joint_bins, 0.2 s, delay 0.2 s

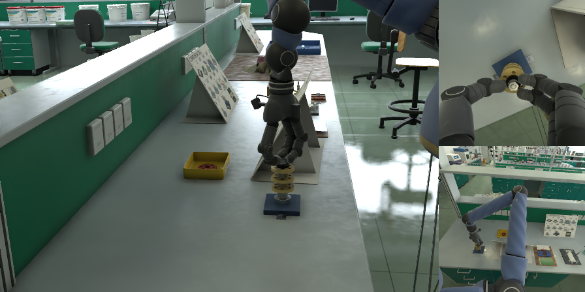R joints 120 21 -118 125 -61 14 -32, 589 -25 124, -1 0 -100, -75 -66 1, 20, tips 0 -22 158, 15 20 160, -15 20 160. Torso joints 683. Camera 898 1280 590, -11 -95 -30, -99 12 -3

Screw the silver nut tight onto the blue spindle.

130 126 125 128 130 130 55 33 128 128 128 128 128 128 128 128 128 128
